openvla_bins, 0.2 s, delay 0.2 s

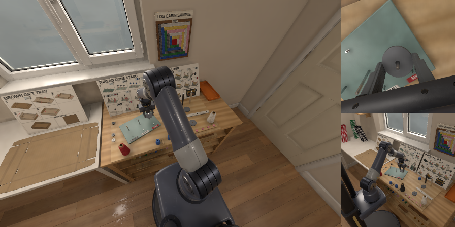R -169 12 885, -1 62 78, 95 -24 19, 49. Base. Camera 1533, 0 -63 -78

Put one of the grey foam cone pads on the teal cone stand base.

127 137 139 128 128 128 113 128 128 128
